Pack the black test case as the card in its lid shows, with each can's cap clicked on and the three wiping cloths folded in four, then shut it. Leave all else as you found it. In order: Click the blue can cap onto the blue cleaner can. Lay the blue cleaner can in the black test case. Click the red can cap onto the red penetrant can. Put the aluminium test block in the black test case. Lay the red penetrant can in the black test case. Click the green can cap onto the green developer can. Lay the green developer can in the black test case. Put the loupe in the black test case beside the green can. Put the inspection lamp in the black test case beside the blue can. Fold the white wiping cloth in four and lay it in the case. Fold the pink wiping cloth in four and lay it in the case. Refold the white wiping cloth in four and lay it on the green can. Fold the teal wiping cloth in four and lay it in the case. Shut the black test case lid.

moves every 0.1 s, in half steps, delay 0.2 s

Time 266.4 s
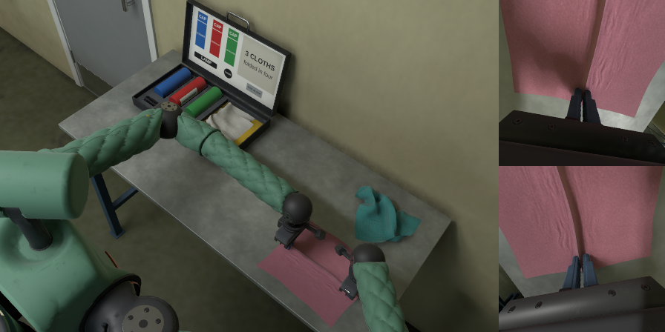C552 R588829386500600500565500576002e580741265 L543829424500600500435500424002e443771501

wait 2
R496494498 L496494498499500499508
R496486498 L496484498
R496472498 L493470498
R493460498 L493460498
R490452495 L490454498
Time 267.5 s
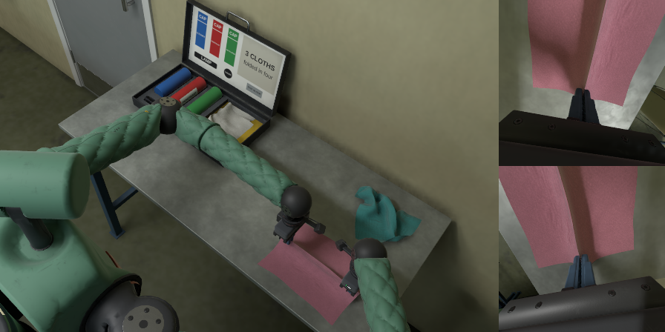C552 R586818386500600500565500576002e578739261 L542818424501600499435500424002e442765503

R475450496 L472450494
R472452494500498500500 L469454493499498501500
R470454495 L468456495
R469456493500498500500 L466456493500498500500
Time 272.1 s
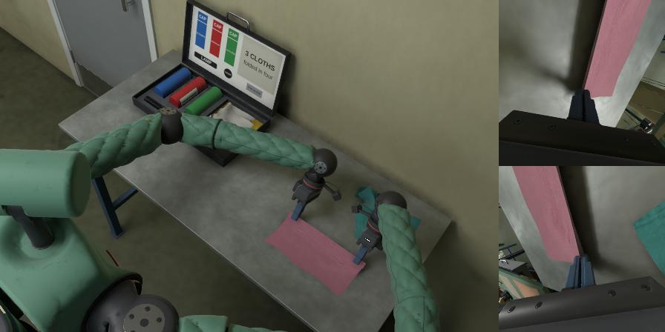C552 R595826410469587462555549568002e591744310 L549825447468587461446450433002e443776499

R497498500499500499500 L497498503500500500500
R499496499 L497496500
hold
R499496499500500500528 L497498500500500500528
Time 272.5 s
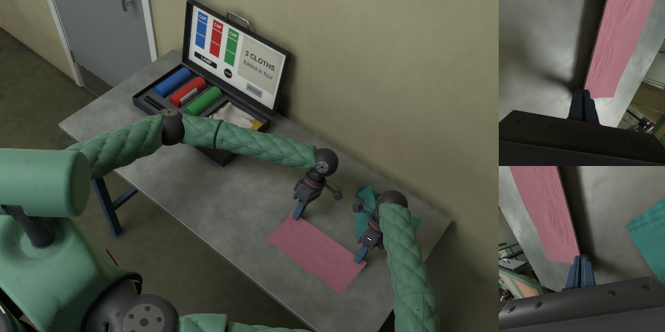C552 R595826411469587461555550567002e591744311 L550826448468586461446450433002e443776498

hold
hold
hold
hold
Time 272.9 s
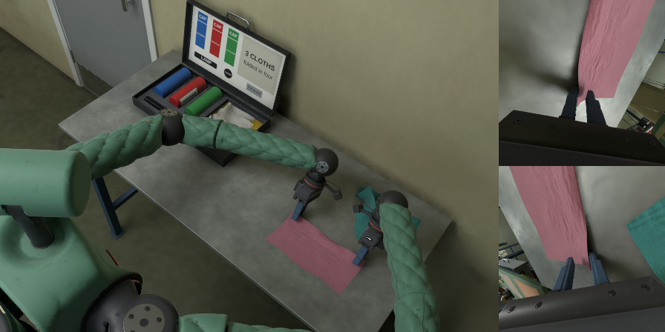C552 R596826411469587461555550567030e591744311 L550826448468586461446450433030e443776498

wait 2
R500494503 L500492503
R503486506 L501486504
R504476510 L505476509
R507466513 L508468512
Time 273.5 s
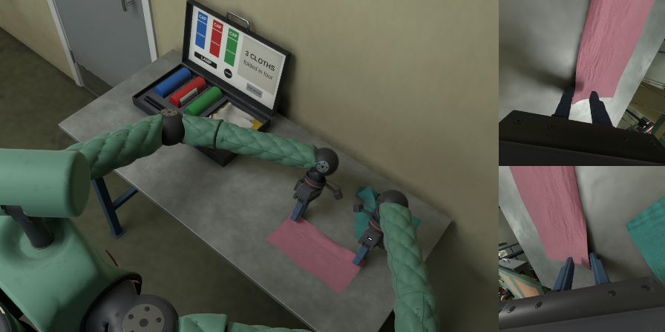C552 R596825412469587461554550567030e591744312 L550825449468586461446450433030e443776498

R508462514 L510460513
R508462514 L508464512e524476491
R505474509 L505474509
hold
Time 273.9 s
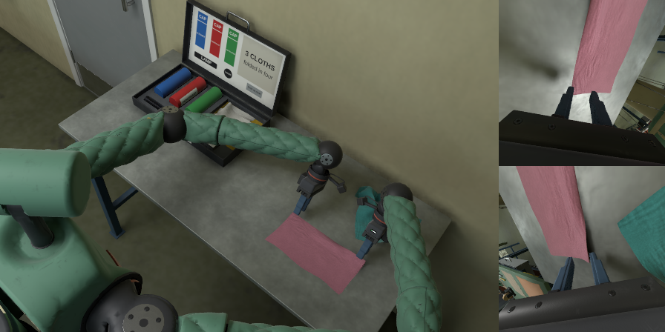C552 R598819414469587461555550567030e592742314 L553819451468586461446450433030e445771498

R497496500
hold
R496496501500500500540 L496498498500500500516
R494494500502504496500 L493494501502500496500
R493490501504508493500 L490490501502500493500
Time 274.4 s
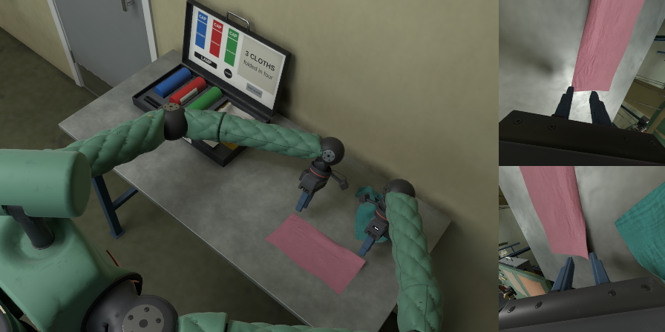C552 R599818415469587461554550567030e592742314 L553817452468586461446450433030e445770499

R490484501509512489500 L487486504505500490500
R487480501510518485500 L483484505506498486500
R486478500513522482500e499490479 L479478506509498480500
R486476502515524481500 L476476506511498479500
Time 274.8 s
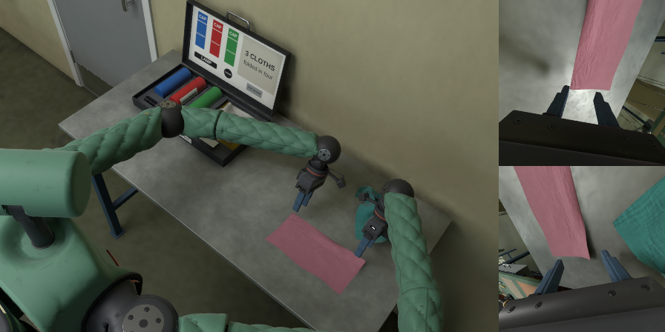C552 R597815415472591468564542564070e591741309 L551815453475590464443456431046e441770502

R486474502516526479500 L476476506509498480500
R484474504516526479500 L477476508509496480500
R484476501516526479500 L477476508508498479500
R483476502516526479500 L477474508509498478500
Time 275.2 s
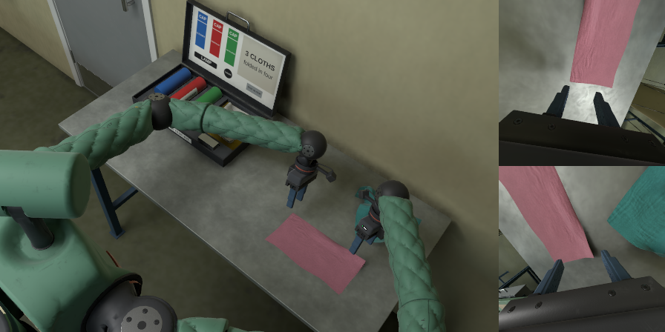C552 R595811416482597483580525555070e590738300 L546811454489595470439470427046e432768509

R481478504516526479500 L476476506511498479500
R480482505515526481500 L476476506509498480500
R477486502510528485500 L476478506508498479500e463494519
R474488502506530489500 L474480508508496479500
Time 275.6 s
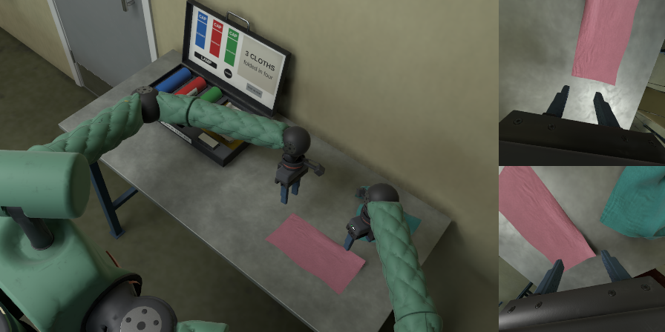C552 R591807417495600496591506540070e589737293 L542807456504597477436485425046e422767515

R472490502503532494500 L472482505508496479500
R469494499501536499500 L469486505506498480500
R467496500500536500500 L463484502498498480500
R466500499500536500500 L458484499491496481500
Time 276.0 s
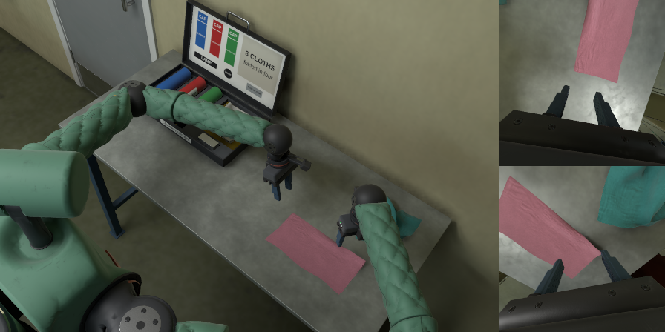C552 R586806417500600500599500517070e589736291 L536803457520596482436499423046e412766520

R463502502500536500500 L451488497486496483500
R463502502500538500500e504502519 L451492497486496483500
R462502503500538500500e504502521 L448494497485496481500
R463502502500536500500e504502521 L448494497485496481500
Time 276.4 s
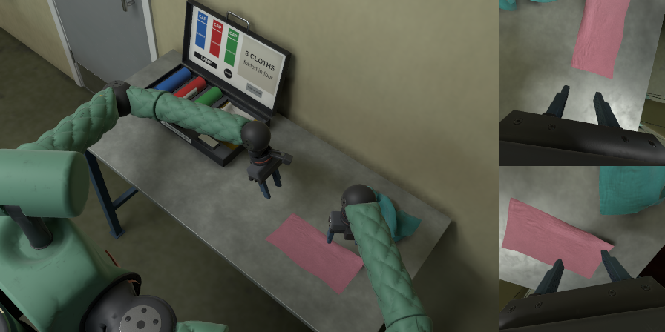C552 R579807417500600500599500490070e589737292 L527801457533591476439501421046e397772523

R463504502500536500500 L448494497485496481500
R463504502500536500500 L449498496486498483500
R463502502500536500500 L451494497486498483500
R463504502500536500500 L448496497486496483500
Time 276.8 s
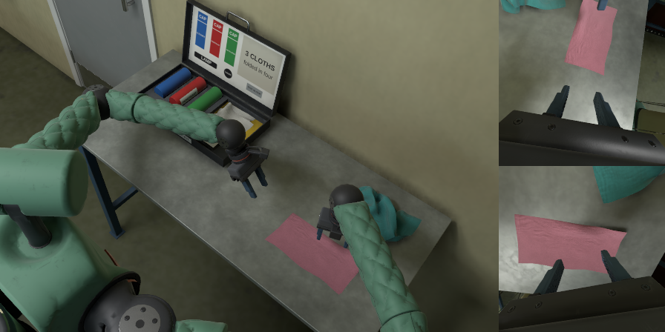C552 R572808418501600500593499464070e589737293 L517800456545583468441501419046e379779524

R466502502500534500500 L452494499486496483500
R472500502500528500500 L459494497489498486500
R477500499500520500500 L470494498492498488500
R484500498500514500500 L479498498495498491500
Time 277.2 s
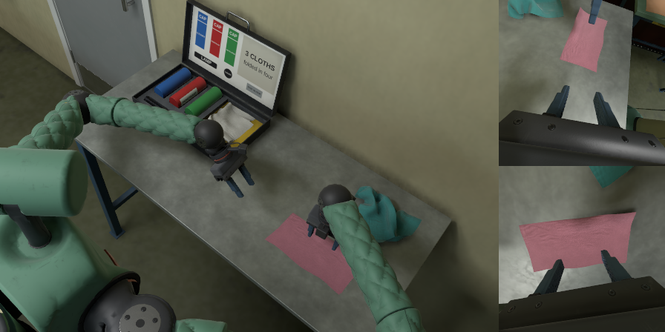C552 R565809419501600500582499442070e589738295 L507800456556574462443500418046e362785523

R492500500500508500500 L487498498
hold
hold
R497496500
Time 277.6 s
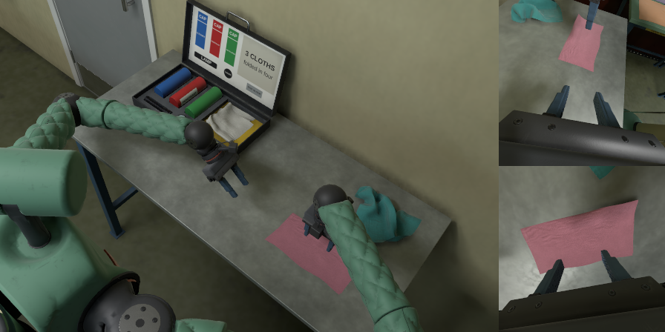C552 R563809419501600500578499437070e590739296 L505800456559571460444500417046e358786523

hold
R497500500
R499508501
R499516501501502501500
R497522503e502506514
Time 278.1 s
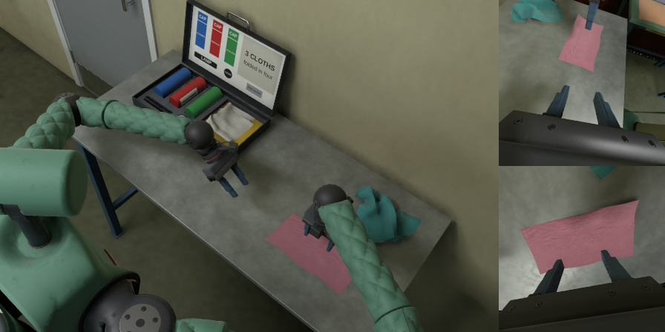C552 R563810419501600500578499437070e590739296 L505800456559571460444500417046e358786523

R498526504
R498530504
R498532504500502500500
R498534504
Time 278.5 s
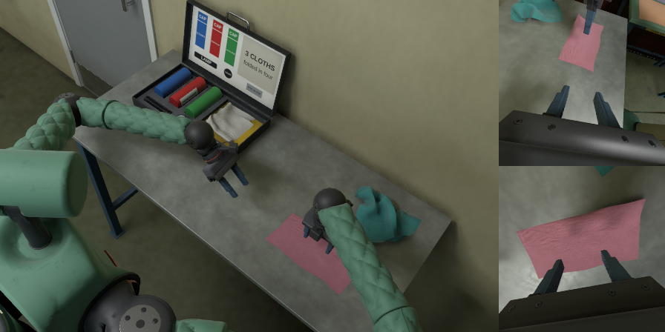C552 R564815419500600500577500436070e590741297 L505800456559571460444500417046e358787523

R498534504
R499534501
R497530500
R497524500500500500500
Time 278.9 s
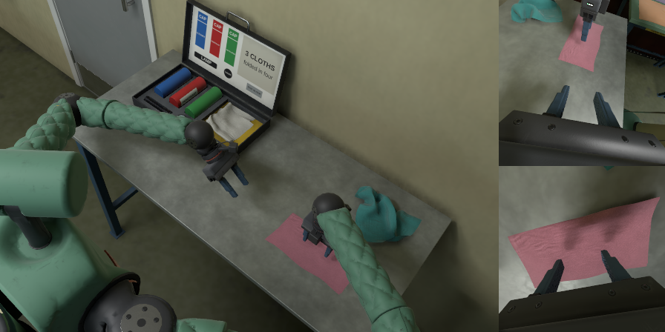C552 R564823420500600500576500436070e590744299 L505800456559571460444500417046e358787523

R496518498
R497512500
hold
hold
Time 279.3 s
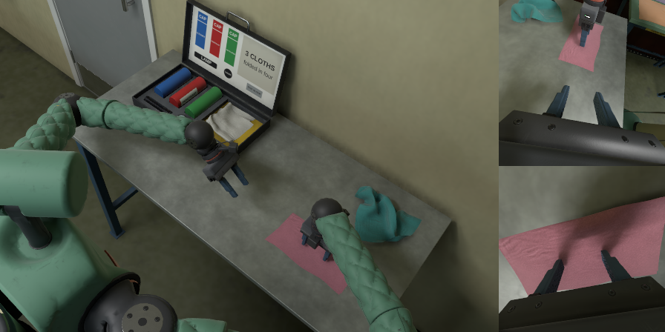C552 R564829420500600500576500436070e590746300 L505800456559571460444500417046e358787523

hold
R497500500500500500497
R497500500501500501496
Re501500510
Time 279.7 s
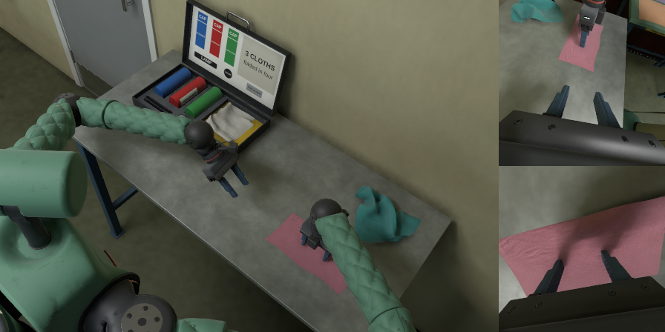C552 R564829420500600500576500435068e590746300 L505800456559571460444500417046e358787523

R499500499500500500497
hold
R497500500500500500497
hold
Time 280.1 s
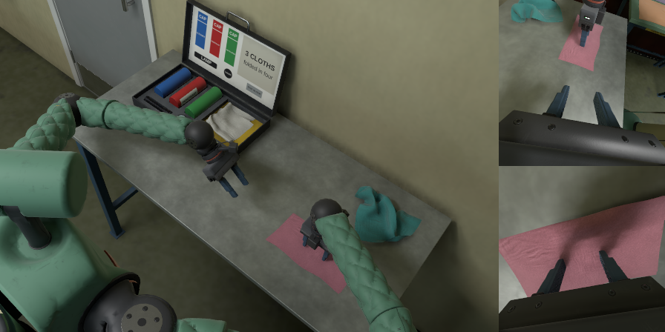C552 R564829420500600500576500435063e590745300 L505800456559571460444500417046e358787523

R496500498501500501497
hold
R496500498500500500497
hold
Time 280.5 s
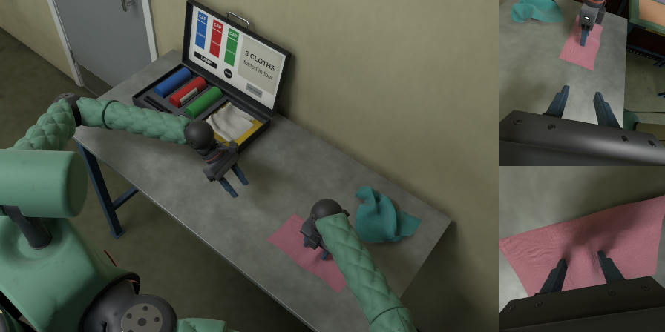C552 R564829420500600500576500435057e590745299 L505800456559571460444500417046e358787523

R497500500500500500497
hold
R497500500501500501497
hold
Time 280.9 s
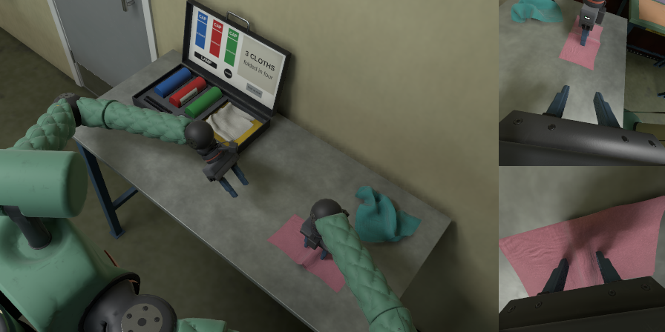C552 R564829420500600500576500435052e590745300 L505800456559571460444500417046e358787523

R496500498500500500497
hold
R497500500500500500497
hold
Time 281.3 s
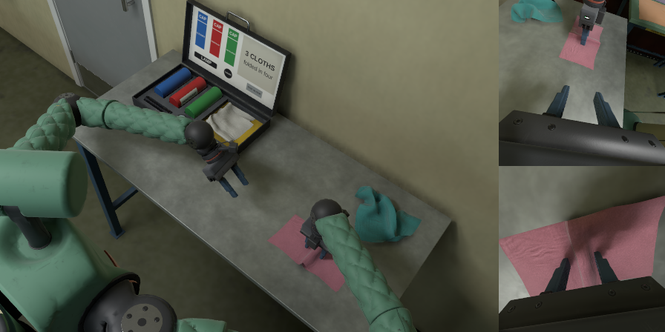C552 R564829420500600500576500435046e590745300 L505800456559571460444500417046e358787523

R497500500501500501497
hold
R497500500500500500497
hold
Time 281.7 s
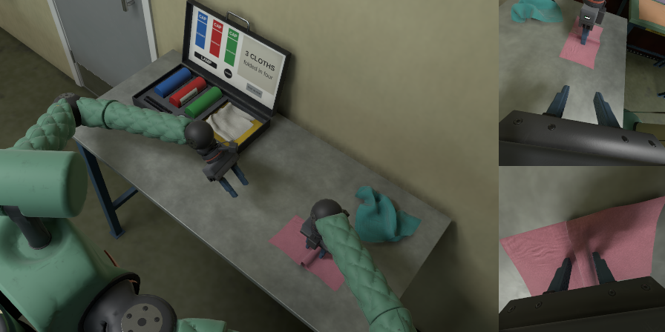C552 R564829420500600500576501435040e590745299 L505800456559571460444500417046e358787523

R496500498500500500497
hold
R497500500500500500497
hold
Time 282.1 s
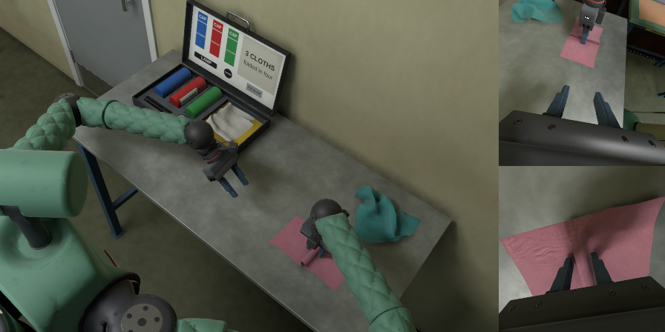C552 R564829420500600500576500435034e590745299 L505800456559571460444500417046e358787523

R497500500500500500497
hold
R496500498501500501497
hold
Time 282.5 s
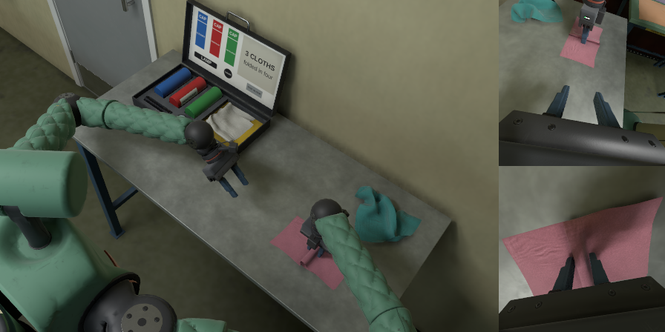C552 R564829420500600500576500435029e590745300 L505800456559571460444500417046e358787523

R497500500500500500497
hold
R497500500499500501497
hold
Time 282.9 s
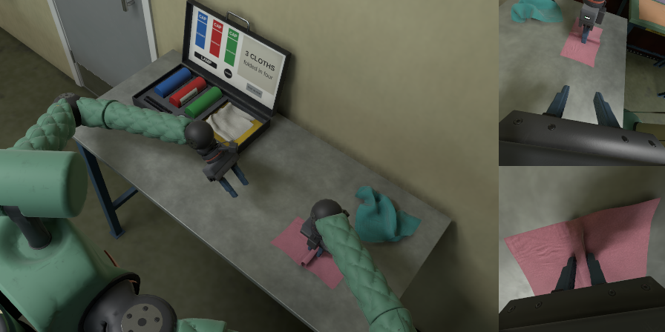C552 R564829420500600500576500435023e590745300 L505800456559571460444500417046e358787523

R497500500500500500497
hold
R496500498500500500497
hold
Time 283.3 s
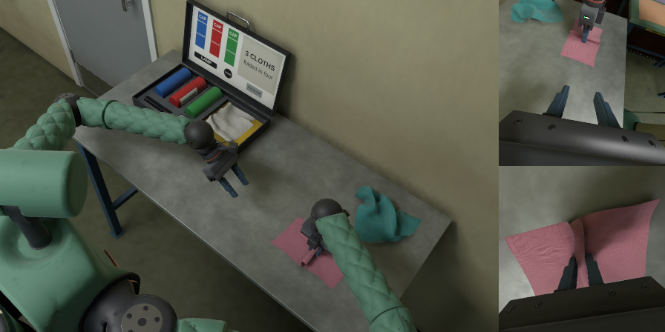C552 R564829420500600500576500435018e590745300 L505800456559571460444500417046e358787523

R497500500500500500497
hold
hold
hold
hold
R497500500500500500495
hold
hold
hold
R497500500500500500496
R497500500500500500504
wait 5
R497492500
R497486500
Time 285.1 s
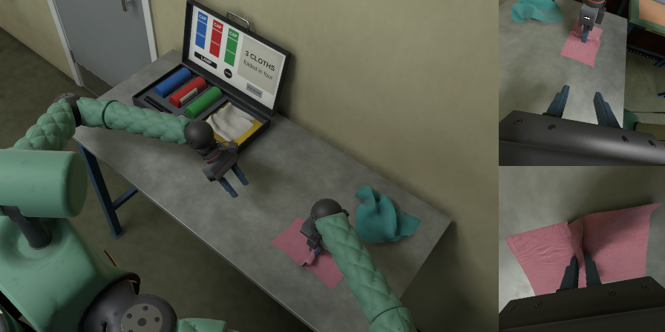C552 R564829420500600500576500435013e590745300 L505800456559571460444500417046e358787523

R499476499
R497466497
R496458498
R497456500e503482506
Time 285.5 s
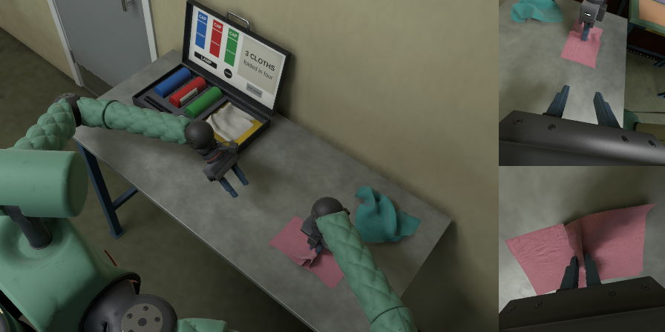C552 R564825420500600500576500435013e590744299 L505800456558571460444500417046e358787523

R499454499
R499454499
R497454500
R497454500
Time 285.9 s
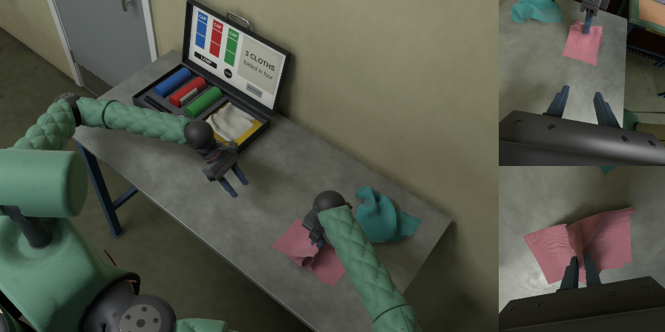C552 R564816420500600500576500435013e590740298 L505800456559571460444500417046e358787523

R497454500
R497454500
R497454500
R497454500
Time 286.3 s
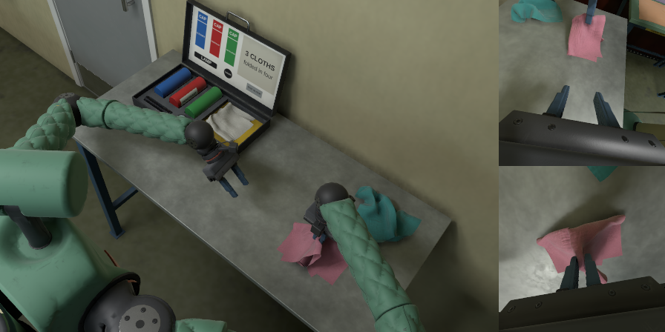C552 R564807420500600500576500435013e590738297 L505800456559571460444500417046e358787523

R497454500
R497456500e503484509
R497458500
R497464500
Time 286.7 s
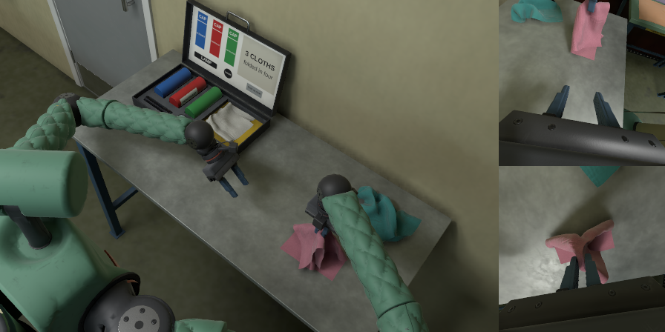C552 R564798420500600500576500435013e590735296 L505800456558571460444500417046e358786523

R497472500
R497478500
hold
hold
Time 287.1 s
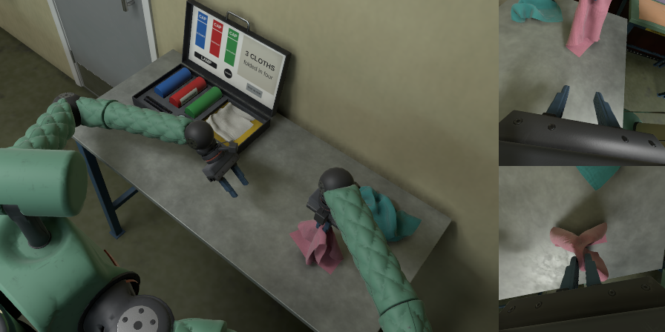C552 R564792420500600500576500435013e590733296 L505800456559571460444500417046e358786523

hold
hold
hold
hold
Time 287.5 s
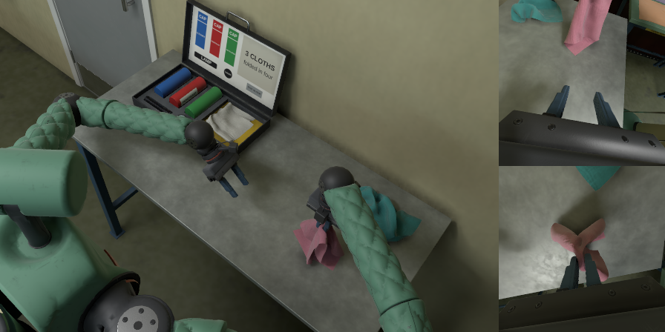C552 R564792420500600500576500435013e590733296 L505800456559571460444500417046e358786523

hold
hold
hold
hold
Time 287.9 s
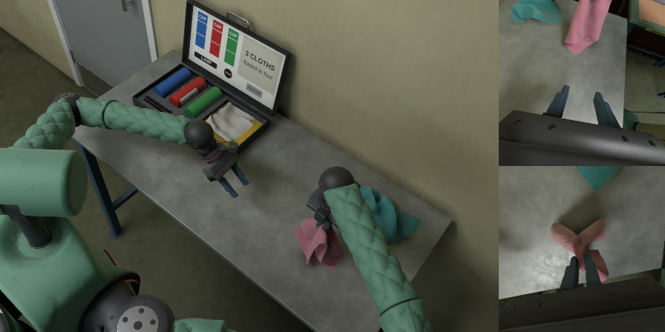C552 R564792420500600500576500435013e590733296 L505800456559571460444500417046e358786523

R500496497501500501500 L504500496501500504497
R503496494 L516502491505498509496
R509498489503500503500 L530504485508496514500
R513500488504500504500 L540508481509494519497
R516498485505500506500 L549510479512494524500
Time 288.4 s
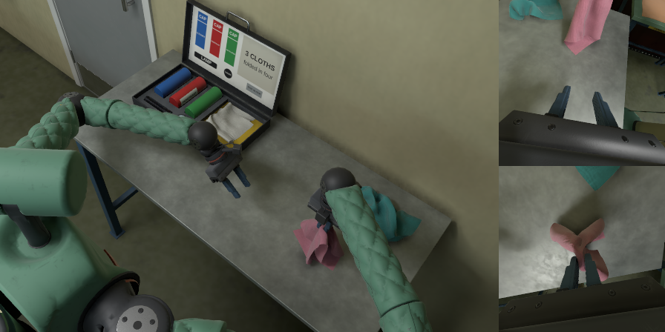C552 R565792419498600501576502435013e589733294 L508801454555575463445500417042e365785523

R516498485505498506500 L553512475515492527497
R516498485505498506500 L556510475515492527500
R515498483505500506500 L556510475515492527497e623466488
R515498483505500506500e496504479 L554510476515492527500
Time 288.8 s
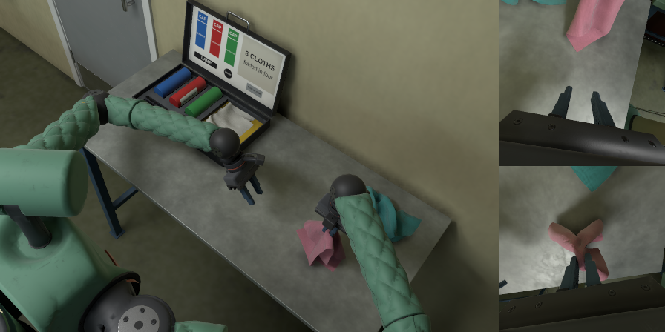C552 R569793416494600505577508436013e588734288 L520804449541587473449497414036e388780522

R517498484507500507500e495504477 L555510473516492529497
R517498484507500507500e495502480 L553508475516492529500
R517500484505500506500 L553508475515490527500
R516498485505500506500 L554508476516490526500
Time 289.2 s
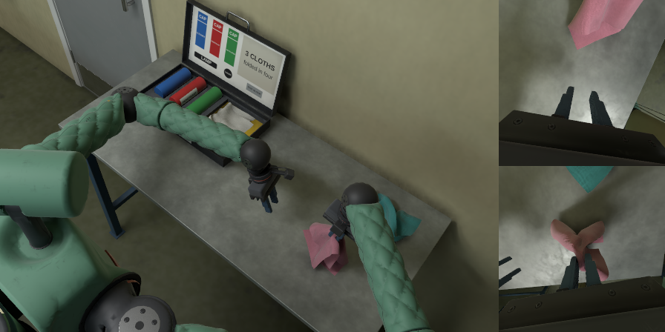C552 R573793413488599509576515437013e586735281 L532807444523596485455497411030e413772518

R516498485505498506500 L552512476516492526500
R516498485505498506500 L550518477513494523500
R516498485505500506500 L549524476509494519500
R513498485505500506500 L544536480505496511500
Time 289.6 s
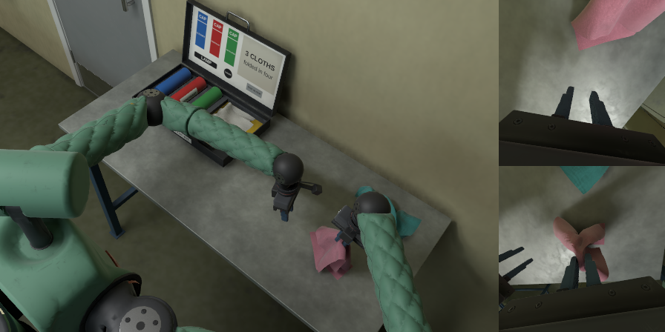C552 R578794409484598513576521438013e584735276 L544810439505600497461499408030e434766508

R512498486504500504500 L537542484503500503500
R506498492503500503500 L527540488
R503496494503500503500 L517526492
L507512499
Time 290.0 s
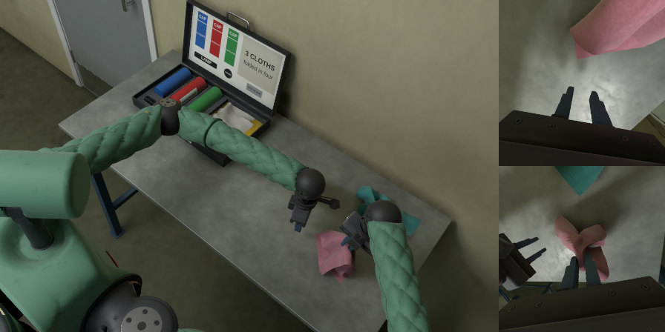C552 R581794407480597516575525439013e583736272 L553818435499600499462499408030e444769500

L501502499
R497498500
hold
hold
hold
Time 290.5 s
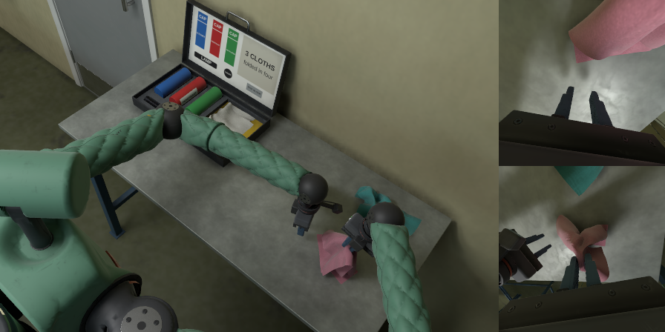C552 R581794406480596517575526439013e582736271 L554820435500600500462500408030e445770499

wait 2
R502502496 L499494499
R506508492 L503494497
R513516488 L507492496
R517524484 L511492495
R523530481 L514490495
